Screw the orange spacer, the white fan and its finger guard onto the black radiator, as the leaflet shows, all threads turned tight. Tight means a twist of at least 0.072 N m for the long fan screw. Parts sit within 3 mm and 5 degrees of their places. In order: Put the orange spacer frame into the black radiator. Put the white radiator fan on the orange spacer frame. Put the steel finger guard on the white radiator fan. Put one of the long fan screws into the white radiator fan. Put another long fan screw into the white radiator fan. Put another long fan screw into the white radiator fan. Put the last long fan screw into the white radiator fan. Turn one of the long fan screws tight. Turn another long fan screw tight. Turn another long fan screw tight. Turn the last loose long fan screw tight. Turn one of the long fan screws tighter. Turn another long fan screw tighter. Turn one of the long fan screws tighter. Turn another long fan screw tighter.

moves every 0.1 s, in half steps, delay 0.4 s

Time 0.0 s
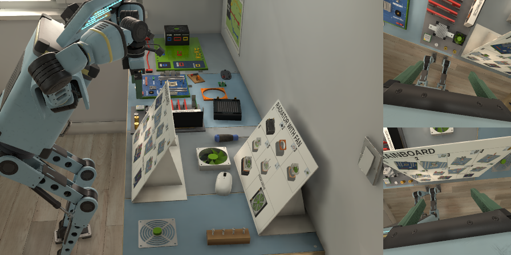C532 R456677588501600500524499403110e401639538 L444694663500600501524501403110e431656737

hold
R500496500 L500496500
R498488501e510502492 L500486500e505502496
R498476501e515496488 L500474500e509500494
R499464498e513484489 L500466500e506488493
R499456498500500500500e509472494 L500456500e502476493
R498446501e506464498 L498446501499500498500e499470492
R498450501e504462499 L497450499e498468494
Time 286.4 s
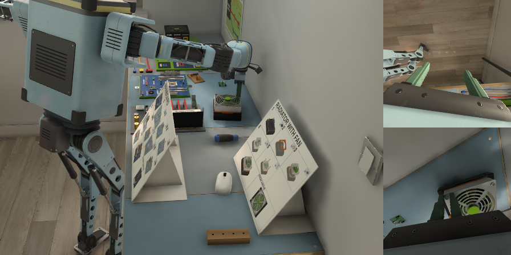C532 R561740709501600500497500400014e530667639 L344696766498600500520500598082e274650738

R503506499500410500500
R503506499500444500500
R504506501500480500500
hold
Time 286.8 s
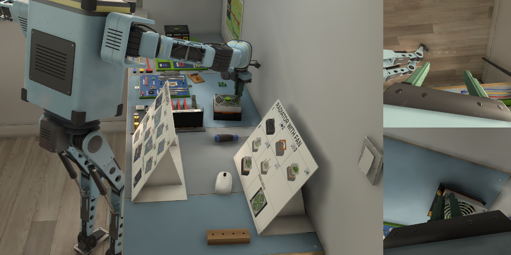C532 R561741709501600500565500424014e530667640 L344696766499600500520500598082e274650738

hold
R502506501500548500486
R502506501500594500500
R500506500500610500500e500498500
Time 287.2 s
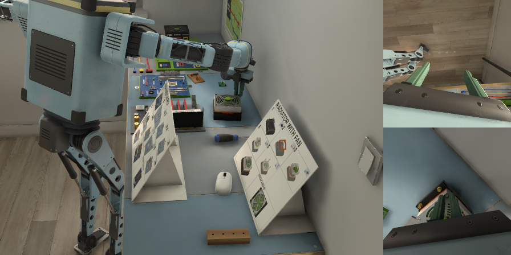C532 R561741709501600500587499450014e530667640 L344696766498600500520500598082e274650738

R501506498500614500500
R501506498500614500500
R498506499500614500500
R498506499500614500500
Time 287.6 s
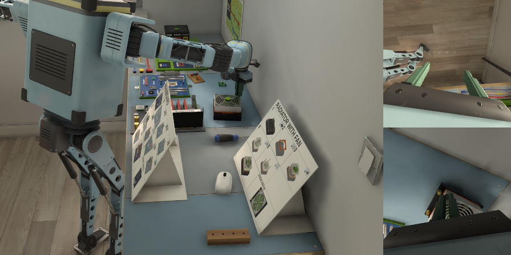C532 R561741709501600500558500418008e530667640 L344696766498600500520500598082e274650738

R498506499500614500500
R500506500500612500500
R500506500500606500500
R500506500500568500500
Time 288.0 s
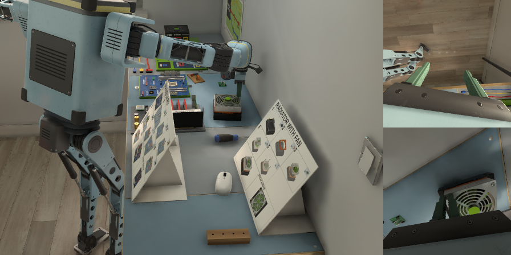C532 R561741709501600500477500403008e530667640 L344696766498600500520500598082e274650738

hold
R502506501500506500500
hold
R500500500500500500500
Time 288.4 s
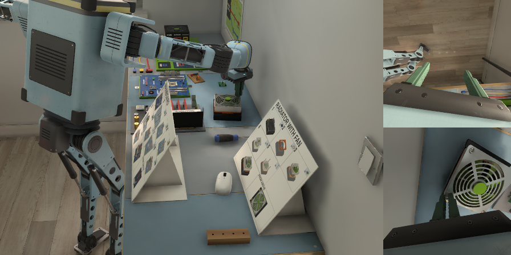C532 R561741709501600500416501446008e530668640 L344696766498600500520500598082e274650738

hold
hold
hold
R502504501500464500510
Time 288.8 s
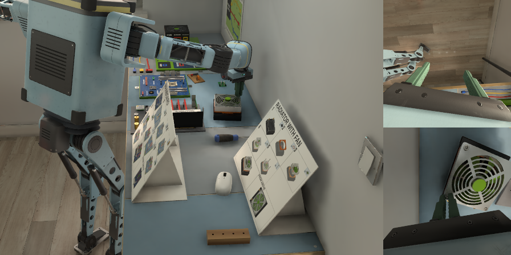C532 R561741709501600500414501449008e530668640 L344696766498600500520500598082e274650738

R502506501500428500506
R500506500500414500500
R500506500500416500500
R501506498500448500500
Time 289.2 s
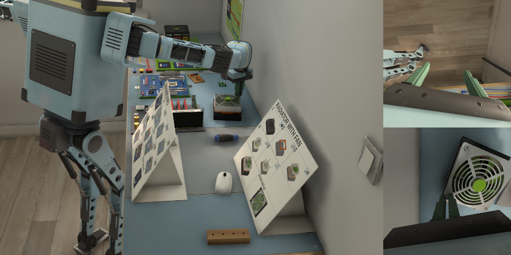C532 R561741709501600500414501449008e530668639 L344696766498600500520500598082e274650738

R503506497500482500500
hold
hold
hold
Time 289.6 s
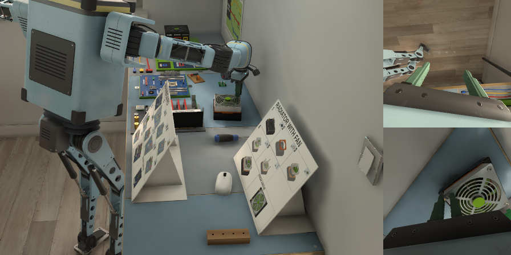C532 R561741709501600500461501408014e530668640 L344696766499600500520500598082e274650738

hold
R503506499500548500486
R503506497498594499500
R501506498498610499500
R500506500500612500500
R503506499500614500500
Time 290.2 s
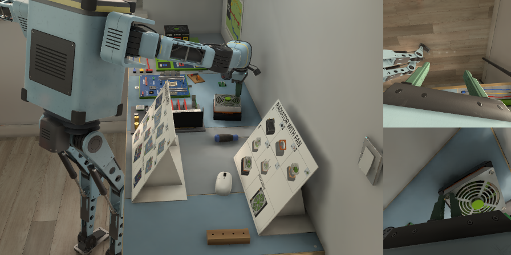C532 R561741709501600500464501407014e530668640 L344696766498600500520500598082e274650738

R503506499500614500500
R503506499500614500500
R501506496500606500500
R501506496498568499500
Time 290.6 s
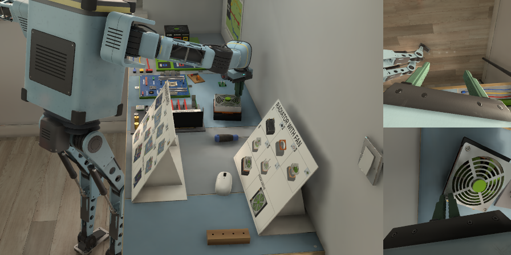C532 R561741709501600500410501456008e530669640 L344696766498600500520500598082e274650738

hold
R501506498500506500500
hold
R501506498500502500510
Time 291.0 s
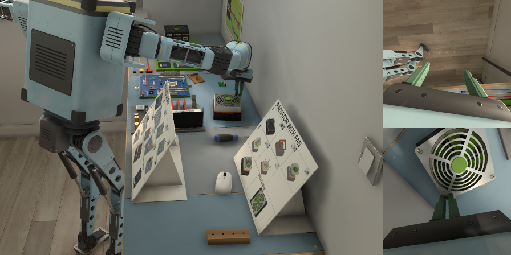C532 R561741709501600501406501535008e530670639 L344696766498600500520500598082e274650738

R501504498500502500506
R503502499498494499500
R503500497500454500500
R501500498500412500500
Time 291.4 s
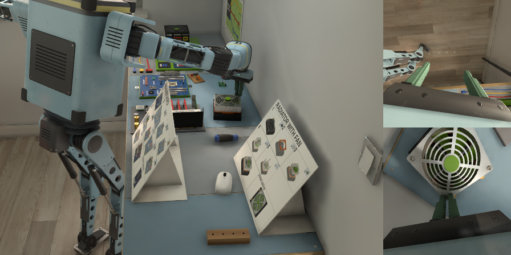C532 R561741709501600500411501545008e530670639 L344696766498600500520500598082e274650738

R501500498500394500500
R499500502500390500500e503490503
R499500502500390500500
R500500500500390500500
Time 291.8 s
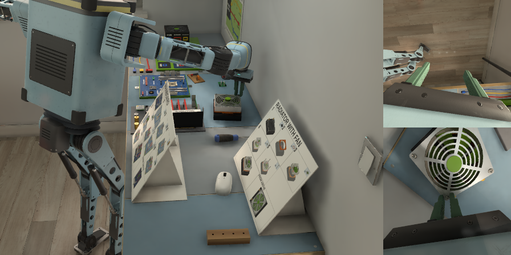C532 R561741709501600500405501532014e530670639 L344696766498600500520500598082e274650738

R500500500500388500500
R500500500500388500500
R500500500500390500500
R500502500500390500500
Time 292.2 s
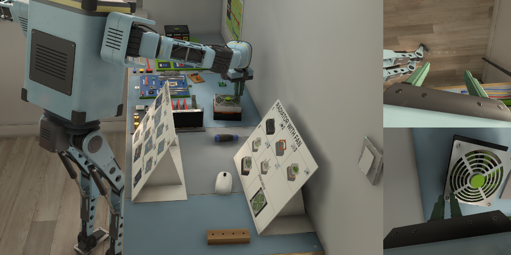C532 R561741709501600500412501453014e530668639 L344696766498600500520500598082e274650738

R500502500499390502500
R500500500499390502500
R500500500500390500500
R500500500501396498500
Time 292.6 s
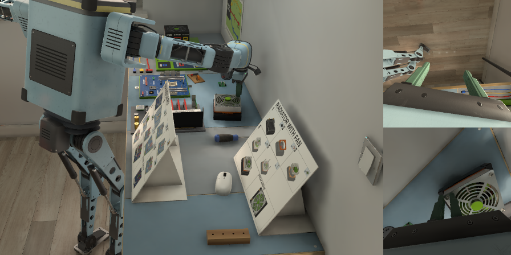C532 R561740709502600500477501403014e530668639 L344696766498600500520500598082e274650738

R500500500500436500500
R500500500500478500500
hold
hold
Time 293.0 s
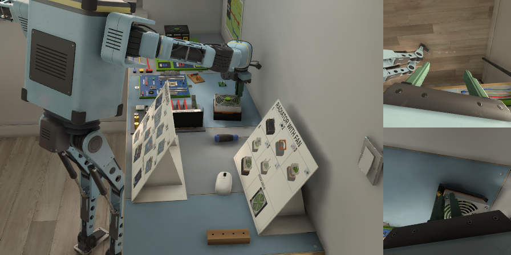C532 R561740709501600500556500417014e531667639 L344696766498600500520500598082e274650738

R500502500500500500486
hold
hold
hold
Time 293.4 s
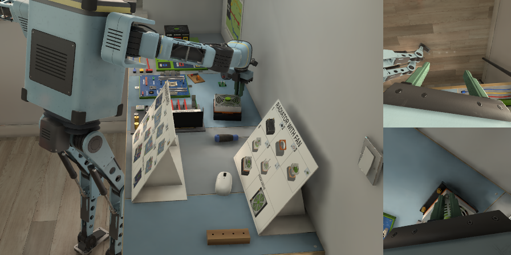C532 R561740709501600501578499437014e531667639 L344696766498600500520500598082e274650738

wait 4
R501502498498508499500
R500500500498520499500
R500500500500528500500
R500500500500530500500
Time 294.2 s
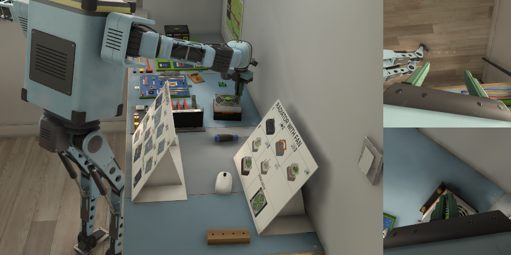C532 R561740709501600501578499437008e531667639 L344696766498600500520500598082e274650738

R500500500500530500500
R500500500500522500500
R500502500500514500500
R500502500500512500500
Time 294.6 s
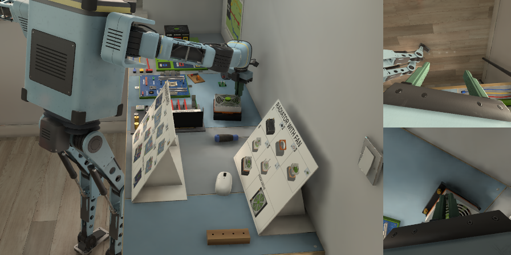C532 R561740709501600500569499428008e531667639 L344696766498600500520500598082e274650738

R500502500500510500500
R500500500500514500500
R500500500500524500500
R500500500500530500500
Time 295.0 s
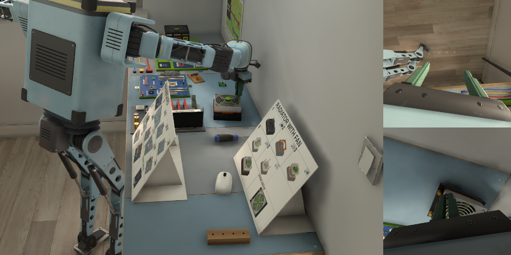C532 R561740709501600500556499417008e530668640 L344696766498600500520500598082e274650738

R500500500500530500500
R500500500500528500500
R500502500500522500500
R500502500500514500500
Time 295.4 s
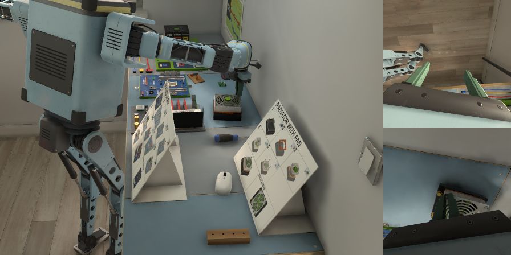C532 R561740709501600500545499411007e530668639 L344696766498600500520500598082e274650738

R500502500500512500500
R500500500500510500500
R500500500500514500500
R500500500500524500500
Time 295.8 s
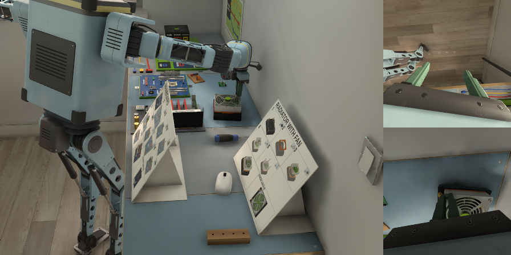C532 R561740709501600500527499404008e530668639 L344696766498600500520500598082e274650738

R500500500500530500500
R500500500500530500500
R500500500500530500500
R500500500500530500500
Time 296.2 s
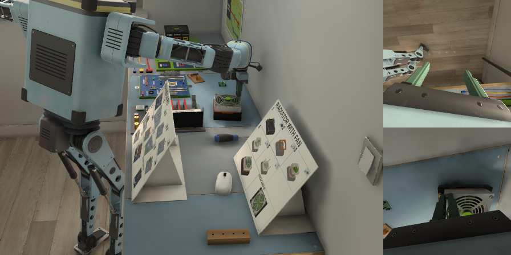C532 R561740709501600500518499402008e530668639 L344696766498600500520500598082e274650738

R500500500500524500500
R500500500500512500500
hold
hold
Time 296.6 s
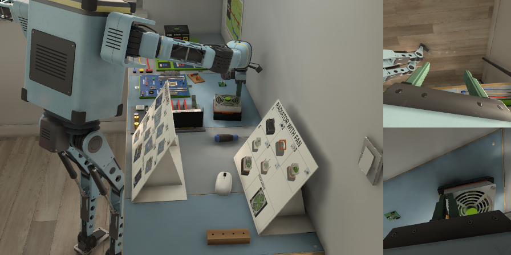C532 R561740709501600500498500400008e530668639 L344696766498600500520500598082e274650738

R500500500500516500500
R500500500500546500500
R500500500500566500500
R500502500500572500500
